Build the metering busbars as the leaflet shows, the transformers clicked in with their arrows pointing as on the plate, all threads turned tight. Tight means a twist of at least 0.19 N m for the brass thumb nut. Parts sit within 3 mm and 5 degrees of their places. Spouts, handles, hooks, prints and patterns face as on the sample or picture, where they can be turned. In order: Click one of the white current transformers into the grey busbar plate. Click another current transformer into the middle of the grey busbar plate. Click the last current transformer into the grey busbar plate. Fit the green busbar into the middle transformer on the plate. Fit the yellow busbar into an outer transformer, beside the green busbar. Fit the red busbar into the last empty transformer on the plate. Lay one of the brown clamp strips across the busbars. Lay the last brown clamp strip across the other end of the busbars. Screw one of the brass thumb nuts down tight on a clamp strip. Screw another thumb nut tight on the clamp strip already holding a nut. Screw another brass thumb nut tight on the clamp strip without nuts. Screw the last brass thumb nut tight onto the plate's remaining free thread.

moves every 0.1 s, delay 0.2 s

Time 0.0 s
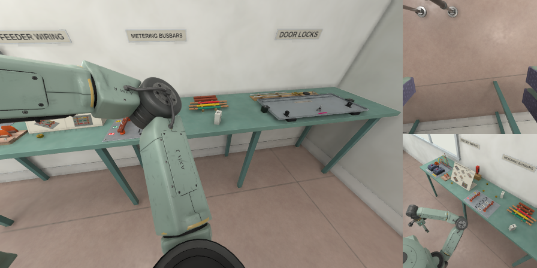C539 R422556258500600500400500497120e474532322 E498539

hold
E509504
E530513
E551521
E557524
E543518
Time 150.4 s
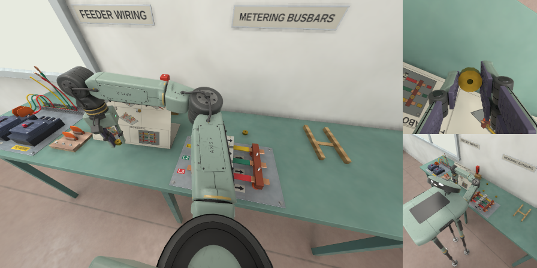C545 R421598345499600501406499467025e510553336 E512545

R565493487499485499500e563488482
R564493487499485499500e560492478
R565492486499485499500e560498475
R565493486499486499500e560494467
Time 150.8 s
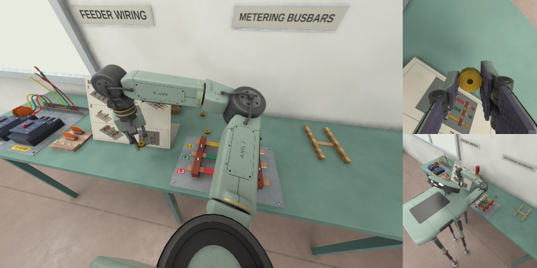C545 R445596340499600501414500449025e530551332 E512545

R564493487499486499500e557497463
R564493487499485499500e554506461
R564493487499485499500e552502454
R557494488499487499500e544501454
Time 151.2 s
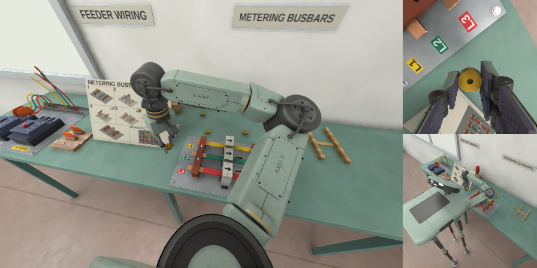C545 R476592333499600501428500430025e562551314 E512545

R547494490499490499500
R533496493500493499500
R521498496500495500500
R510499498
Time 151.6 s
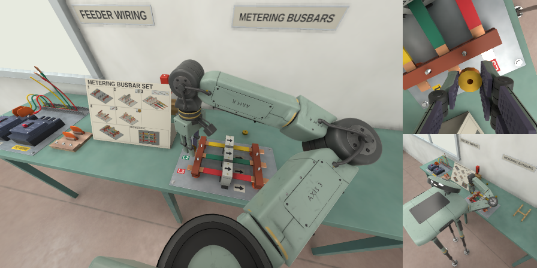C545 R496590329500600501440500420025e577554298 E512545

hold
hold
hold
R499505501500498500500
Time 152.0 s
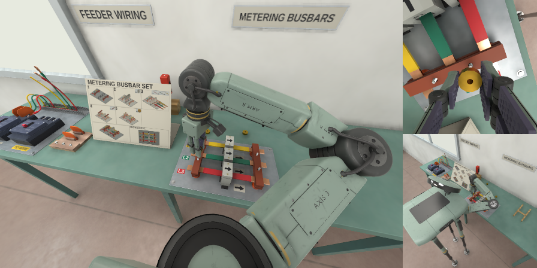C545 R498589328500600500442500419025e579555296 E512545

R498512501500496500500
R498518501500496500500
R498521500500497500500
R499517500
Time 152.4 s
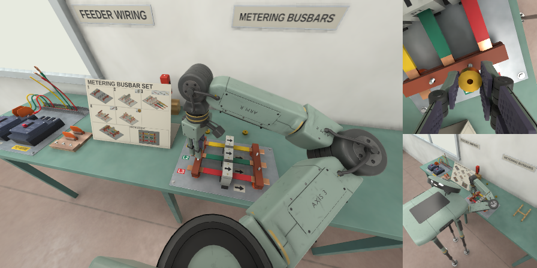C545 R498594328500600500445500416025e579558297 E512545

R500510500
R500507500
R500507500
R500506500
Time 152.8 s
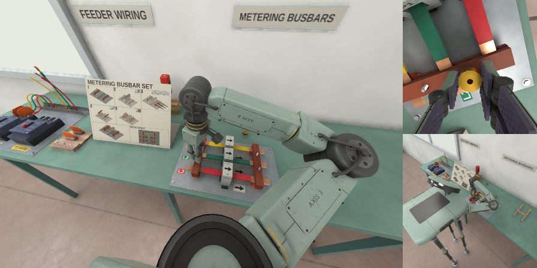C545 R497599328500600500446500416025e579561297 E512545

R500505500
R500503500
R500502500500500500500
hold
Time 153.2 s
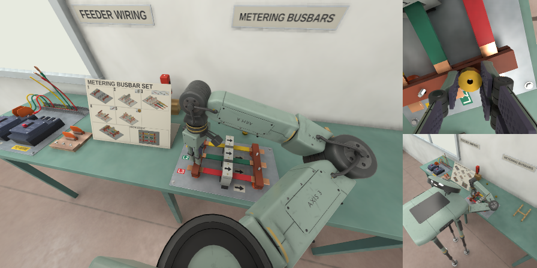C545 R498602328500600500446500416025e579563297 E512545

hold
R499501500500525500500e501486495
R499500500500549500500
R500500500500558500500
R500500500500558500500
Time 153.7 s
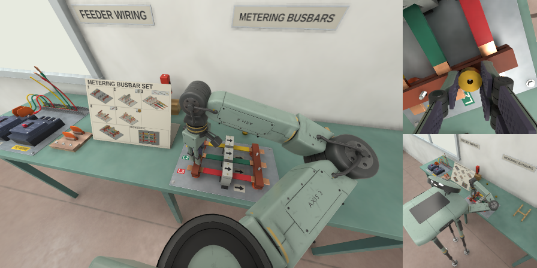C545 R497602328500600500427500432025e580558295 E512545

R500500500500559500500e498471487
R499500500500560500500
R499500500500559500500e498484493
R499500500500558500500e499491496
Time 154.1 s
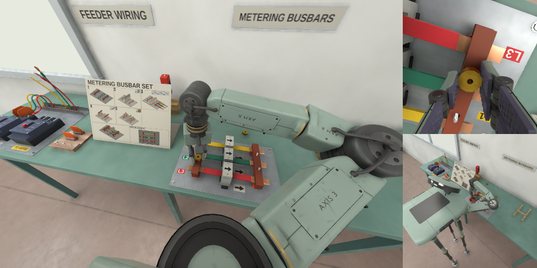C545 R498602328500600500400500501025e580549291 E512545

R499500500500559500500e500498500
R499500500500560500500e500499500
R499500500500559500500e500499500
R499500500500560500500e501503501
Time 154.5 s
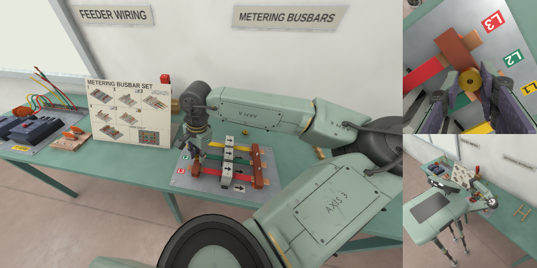C545 R498602328500600500438500578025e579544289 E512545

R499501500500559500500e500500500
R499501500500559500500e500500500
R499501500500560500500e500500500
R499501501500559500500e500500501
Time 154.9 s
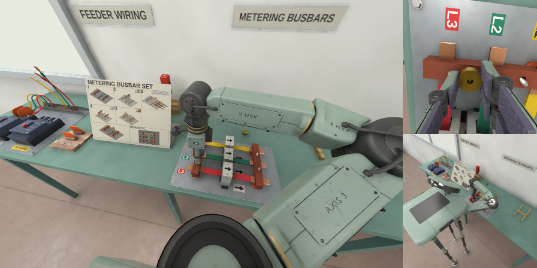C545 R498602328500600500520500598025e579543288 E512545

R499501501501560500500e500503503
R499501501501560500500e500501501
R499501501500559500500e499499501
R499501501500559500500e500504503
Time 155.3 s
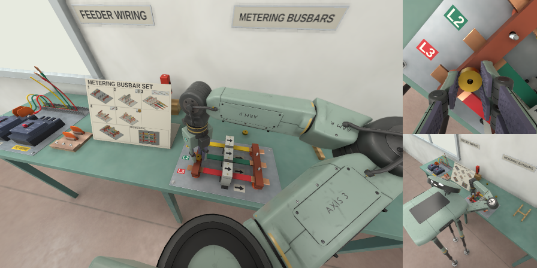C545 R498602328500600500593500536025e579544289 E512545

R499501501500559500500e499500501
R499501501500560500500e499500502
R499501501500560500500e499500502
R499501501500560500500e499498501
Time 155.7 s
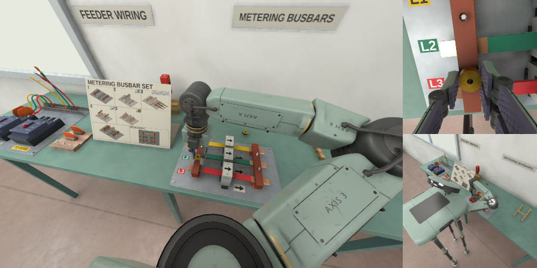C545 R497602328500600500592500461025e579543289 E512545

R499501501500559500500
R499501501500556500500e496484494
R500501501500536500500e498494498
R500501501500513500500
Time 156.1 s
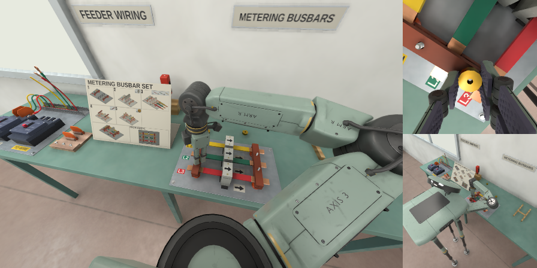C545 R497602328500600500518500402025e578539287 E512545

hold
hold
R500500500500500500500
hold
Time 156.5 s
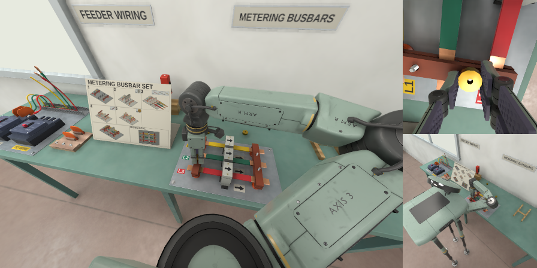C545 R498602328500600500496500400025e578539287 E512545

hold
hold
R500500500500500500510
R500500500500500500507
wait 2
R500500500500498500500
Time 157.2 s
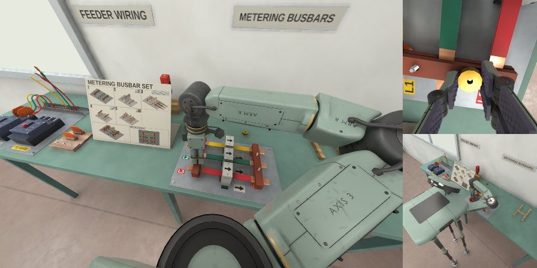C545 R498602328500600500496500400032e578539287 E512545

R500499500500479500500
R499500500500456500500
R499502501500444500500e504530515
R500502500500442500500
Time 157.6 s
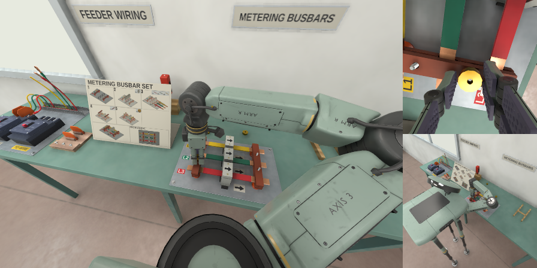C545 R498602328500600500518500402032e579543289 E512545

R500500500500440500500
R500500500500440499500
R500500500500441499500e501511505
R500500500500442500500e500502501
